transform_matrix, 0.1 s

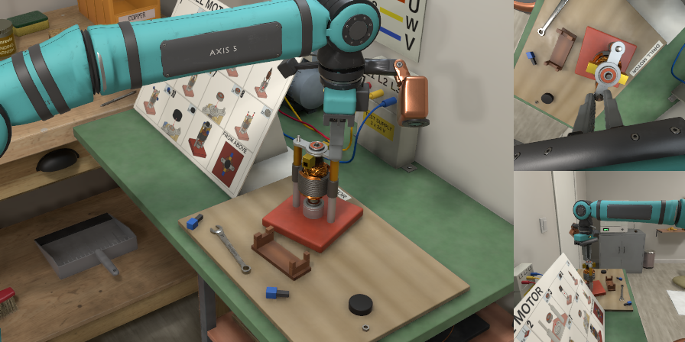R 712 -55 182, 0 0 -100, 49 87 -1, 15. Camera 175 -961 853, 33 76 -56, 92 -40 0
matrix: -0.874 0.486 -0.004 0.712 0.486 0.874 -0.003 -0.055 0.002 -0.005 -1.000 0.182; gripper: 0.015

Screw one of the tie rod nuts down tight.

matrix: -0.995 -0.095 -0.002 0.712 -0.095 0.995 -0.005 -0.054 0.003 -0.005 -1.000 0.182
